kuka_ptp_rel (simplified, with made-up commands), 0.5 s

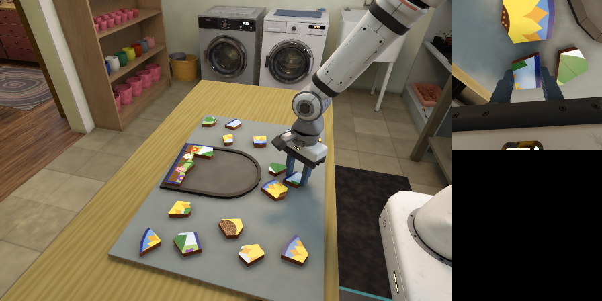R joints 17 16 136 3 28 -74, 398 -79 32, 0 0 -100, 82 -58 0, 40. Torso joints 492. Camera 423 511 539, 23 -77 -60, -96 -28 -1

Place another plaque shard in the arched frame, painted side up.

PTP_REL {A1 -0.08, A2 -1.92, A3 -0.96, A4 -0.51, A5 3.01, A6 1.13}
GRIP(34.0)
